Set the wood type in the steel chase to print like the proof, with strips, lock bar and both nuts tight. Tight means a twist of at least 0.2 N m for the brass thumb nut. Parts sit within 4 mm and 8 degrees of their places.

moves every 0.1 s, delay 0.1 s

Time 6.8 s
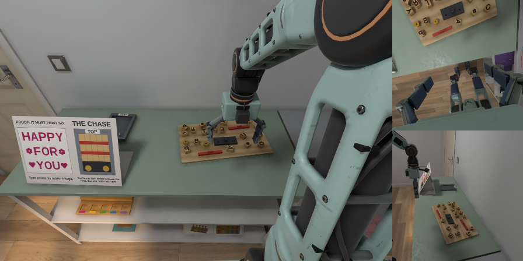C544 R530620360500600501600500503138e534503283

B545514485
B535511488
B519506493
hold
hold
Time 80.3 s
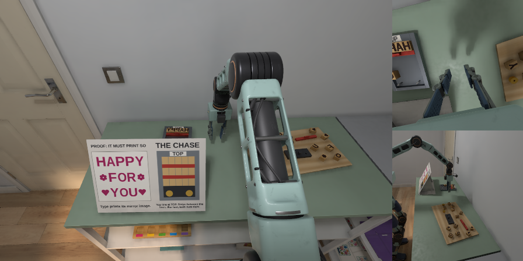C545 R527668413498600502600502502041e528548339

R560500500499546500500
R561500500499547499500
R560500501499546499500
R560501501499545499500
R557503501499537499500
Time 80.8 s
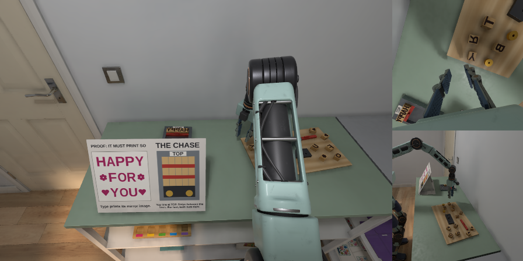C545 R560668413499600501566501425041e538552340

R550506500499527499500
R537510500500515499500
R524513500501506500500
R512509500
hold
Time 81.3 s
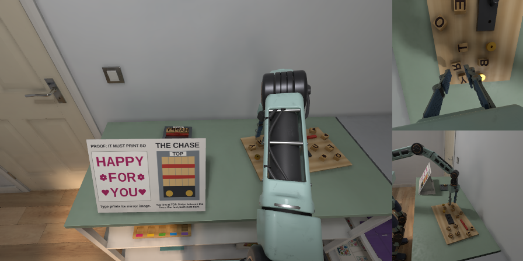C545 R581672413499600500536500407041e548561343

R499500501500500499500
hold
hold
R499505501500501500500
R497510502
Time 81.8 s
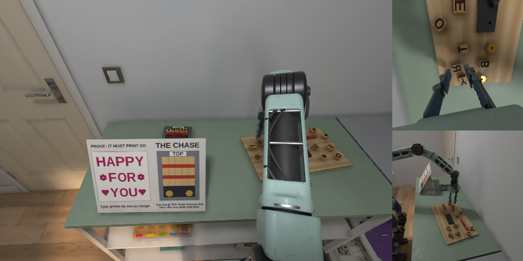C545 R581673413500600500536500407041e549562343

R497513502
R499511501
R500507500
R500504500
R500502500
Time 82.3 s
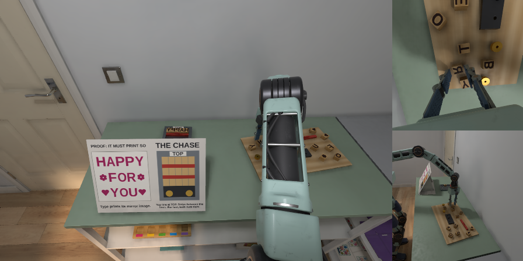C545 R580678414500600500535500406041e549565344

hold
R500500500500500500481
hold
hold
hold
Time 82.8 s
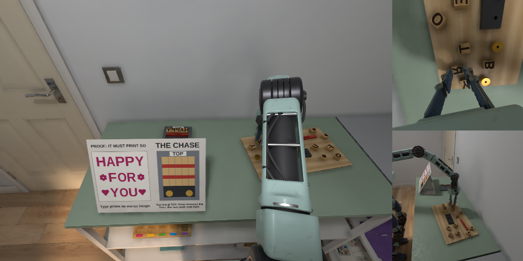C545 R580678414500600500535500406029e549566344

hold
hold
hold
R500500500500500500504
hold
hold
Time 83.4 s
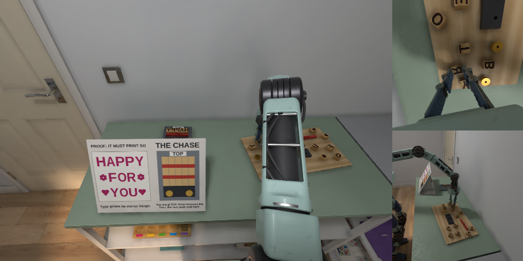C545 R580678414500600500535500406029e549566344

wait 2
R500488500
R498476500500499500500
R485469499500495500500
R469471499500488500500
R454480500500475500500
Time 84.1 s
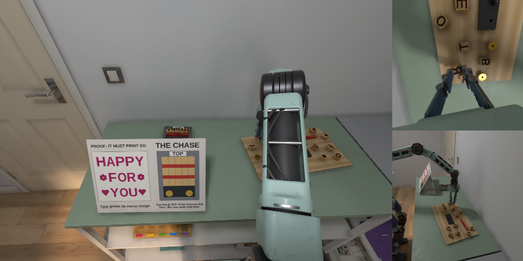C545 R578670414500600500538501408029e547559342

R445489500499463500500
R442496499499456500500
R442499499499453500500
R442500499500453501500
R442500499499454501500
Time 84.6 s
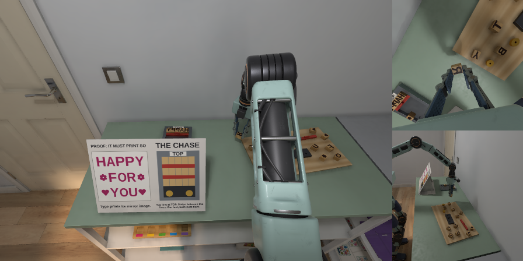C545 R549664414501600500588500452029e535549339

R442499499500454501500
R442500499500454501500
R443500499500454501500
R442500500500453501500
R442501500500454501500
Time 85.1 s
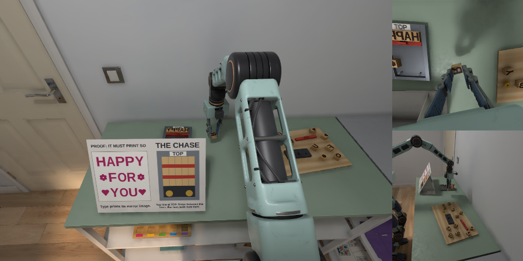C545 R518664413500600500593500537029e526548339

R442500499500454501500
R442501499500454500500
R442502499500455500500
R445505499500462501500
R451508500501472501500
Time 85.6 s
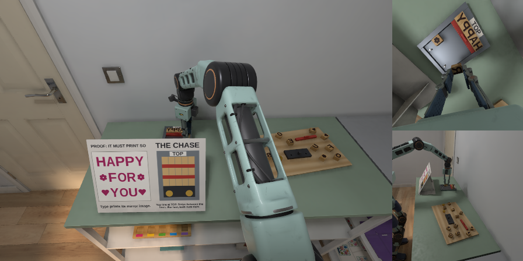C545 R489664413500600500540500592029e515555340

R466514500501484501500
R480517500500493501500
R493512500
R498505500
R500500500501500500500
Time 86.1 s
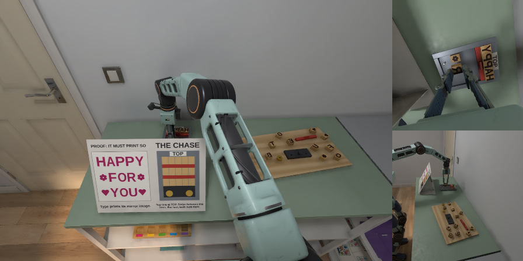C545 R470671412500600499504501600029e507565342

hold
hold
R501502501499500499500
R502505501
R501510500
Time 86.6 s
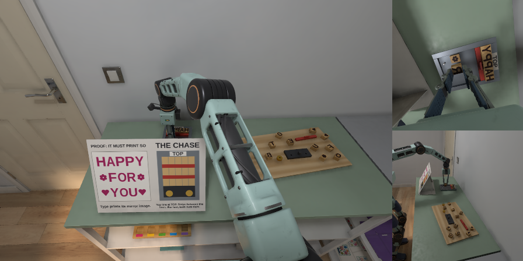C545 R470671413500600500504500600029e507565342

R500513500
R500514500
R500512500
R500508500
R500504500
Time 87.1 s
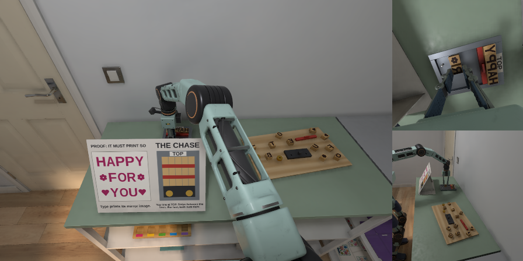C545 R470677413501600499504501600029e507570343

R500502500
hold
hold
R500500500500499500514
R500500500500499500505
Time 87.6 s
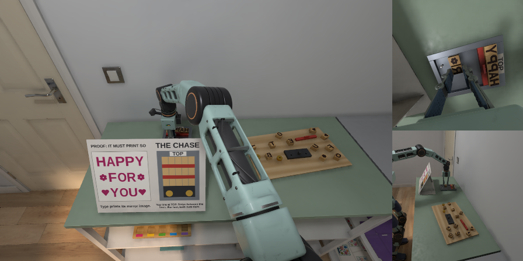C545 R470678413500600500504500600029e506570343

R500500500500500500500
hold
hold
hold
R500495500
R500489500
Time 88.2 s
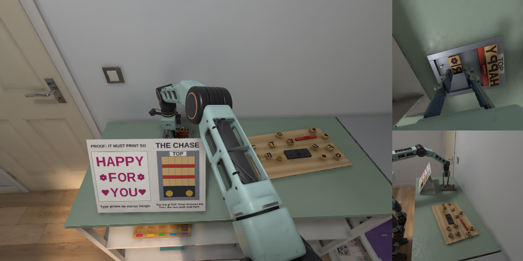C545 R470678413500600500503500600034e507570343

R500482500
R500479500
R500481500
R500486500
R500493500
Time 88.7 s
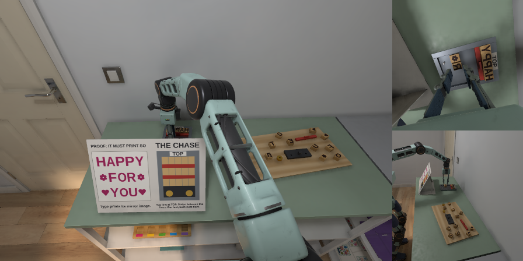C545 R470670413500600500503500600034e507565342

hold
hold
hold
B500496500
B500489500
B500480500
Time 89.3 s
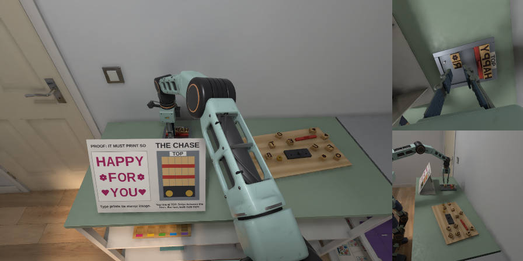C545 R470668413500600500503500600034e508564341

B500474500
B499470500
B499469500
B500470499
B500475499
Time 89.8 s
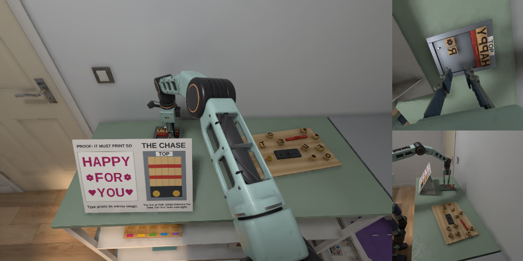C545 R470668413500600500503500600034e508564341

B500481500
B500489500
hold
hold
hold
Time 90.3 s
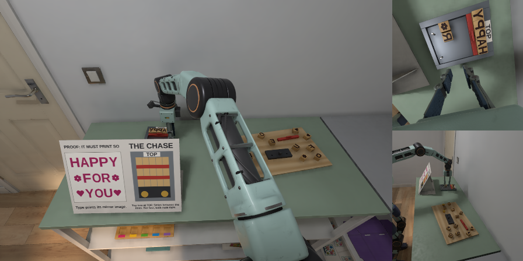C545 R470668413500600500503500600034e507564341

hold
hold
R512500502500501500500
R526500503500504500503
R542499505501513500500
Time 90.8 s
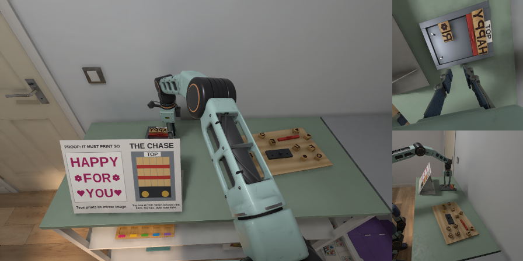C545 R472668413501600499504500600034e509563341

R550500506501521500505
R557500508501530500500
R561500508501537500500
R563500508501540500500
R565499508502542500500
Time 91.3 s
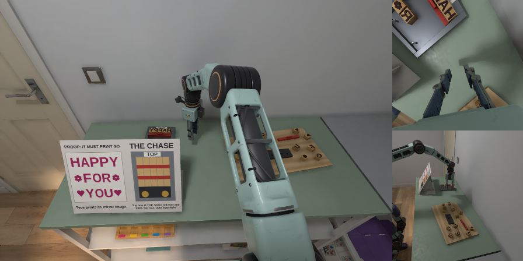C545 R499668416500600501546499589039e521556342

R563500508502541500500
R563500508501541500503
R562500508501540500500
R564500509502540500500
R563501508502540501500
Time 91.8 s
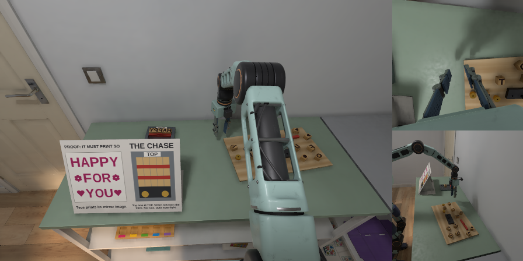C545 R534668421501600503595498530042e534555342

R563501508502540501500
R563501508502540501500
R563502508502540501500
R558503508502532501500
R554505507502524500500
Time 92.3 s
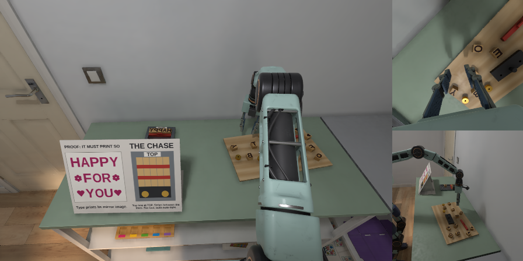C545 R568668425501600505590501457042e547563344

R540509506501514500500
R524511504501506500500
R510508502
hold
R500500500
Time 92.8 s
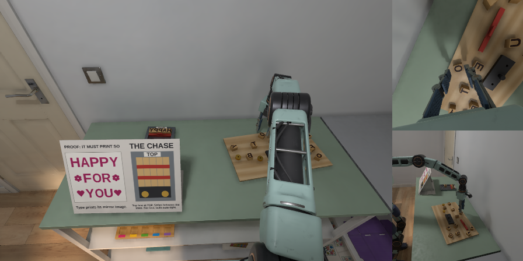C545 R587672427502600506577503436042e556576344

hold
hold
hold
R501505500499501500500
R502510500
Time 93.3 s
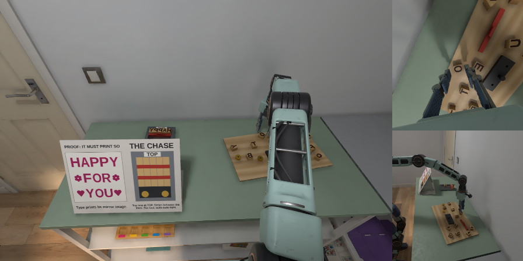C545 R587672427502600507577503436042e556575344

R502513500
R501511501500501500500
R500508501
R500505501
hold
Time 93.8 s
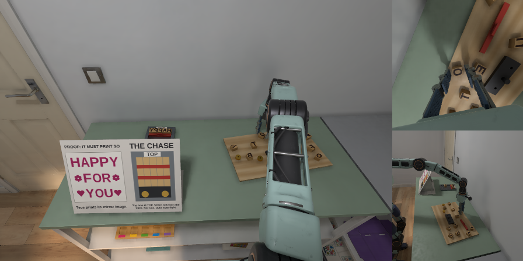C545 R587678428502600505576502435042e557581345

hold
R500500500500500500480
hold
hold
hold
hold
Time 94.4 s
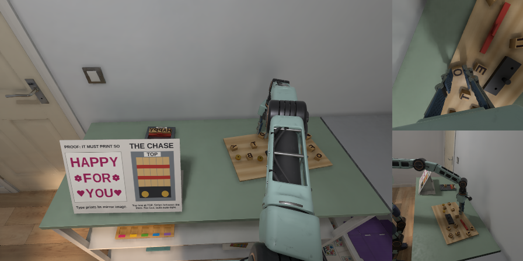C545 R587678428502600506576502435029e557582345

hold
hold
hold
R500488500
R497475499
R483468498500501500500
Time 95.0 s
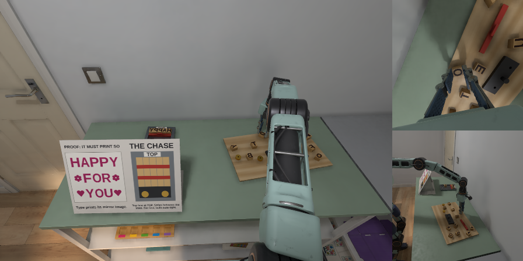C545 R587675428502600506576502435029e557580345

R466472495500503500500
R450480494499507500500
R441489492499510500500
R437497492499512500500
R436499492499514500500
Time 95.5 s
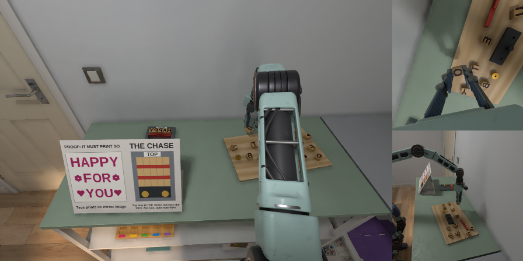C545 R564664425503600506568502427029e544560343

R437499492499514500500
R436500493500514500500
R437500492500514500500
R437500492500514500500
R436499493500513500500
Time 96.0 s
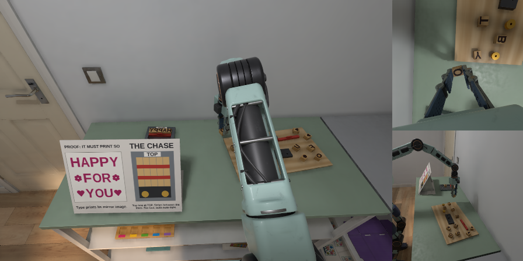C545 R533664421504600505549502413029e523553341

R436500492499513500500
R437501492499514500500
R438500493500514500500
R437500493501514500500
R437500493501513500500
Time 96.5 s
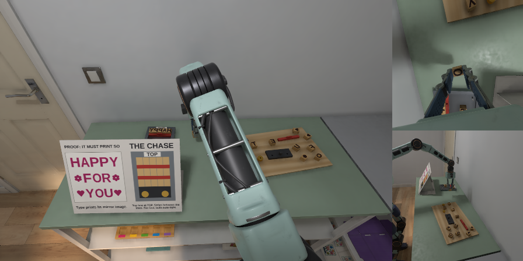C545 R495664417505600503522502402029e503555337

R436501493501513500500
R438502493500513500500
R441504493500511500500
R448508494500507501500
R462514496501504501500
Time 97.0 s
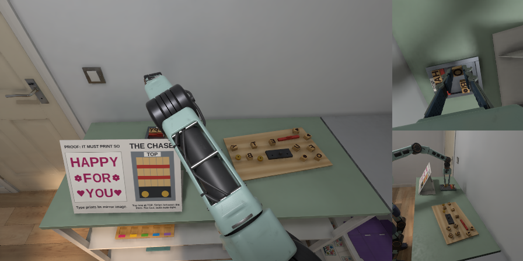C545 R462665413506600502500502400029e487566333

R479518498
R492513499
hold
R499499500
hold
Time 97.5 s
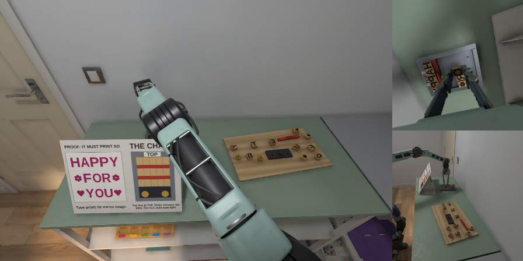C545 R454671412505600503498503400029e483575333

hold
R499501500499501499500
R498501499
R499503500
R499504500
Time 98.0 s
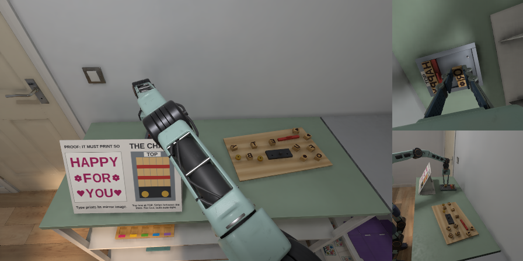C545 R453671412506600502497502400029e483577333

R500509500
R500513500
R500514500
R500512500
R500507500
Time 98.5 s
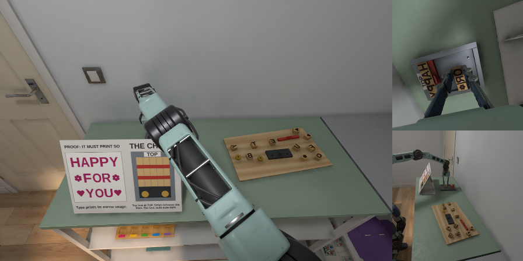C545 R453677411506600501497502400029e483581334

R500504500
R500502500
hold
hold
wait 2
R500500500500500500515
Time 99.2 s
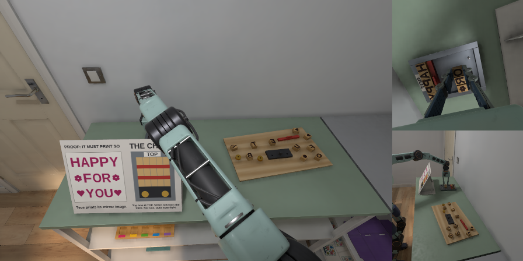C545 R453678412506600502497502400029e483582334

R500500500500500500505
hold
hold
hold
hold
R501488500
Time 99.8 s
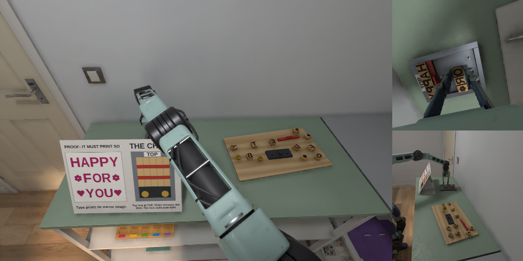C545 R453678412506600502497502400034e483582334

R504477500
R521474499
R540482498500499500500
R554489498500498500500
R561494497500497500503
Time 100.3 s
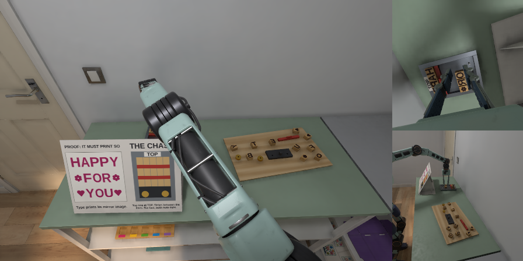C545 R462669411506600502497502400034e485568332

R563498497500496499500
R562499498500495499500
R562500498501494499500
R563500497501494499500
R563499497500495499500
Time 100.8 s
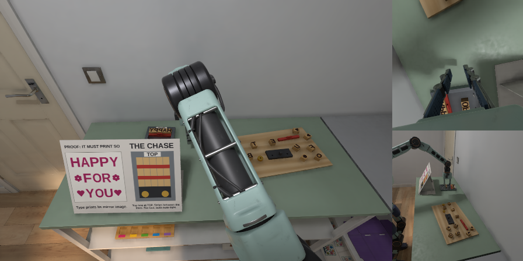C545 R495668410506600504506504400037e498552333

R562499498500495499500
R563500498501495499500
R562500497501495499500
R562500498500495499500
R562500498500495499500
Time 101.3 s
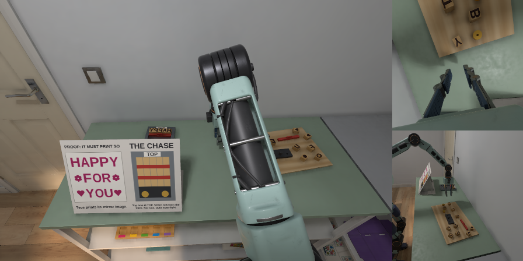C545 R529668409507600506516505401037e515545335

R563501497501495499500
R563500497501494499500
R563499498501494499500
R561500499501495499500
R563500498501495499500
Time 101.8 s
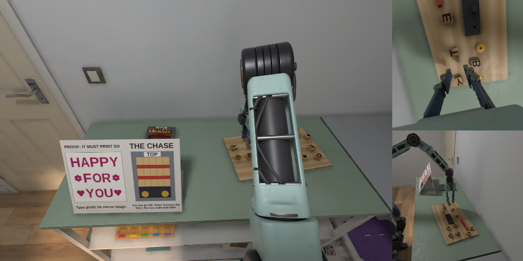C545 R563668407508599508526506404037e535544336

R562500497501495499500
R563500498501495499500
R563500498501495499500
R562501498501495499500
R563500498501495498500
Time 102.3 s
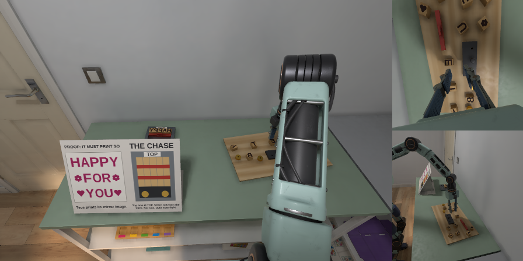C545 R597668406508599510535507407037e555549336

R562501498501495499500
R561501498501495499500
R559502498
R551505499501498499500
R539509499
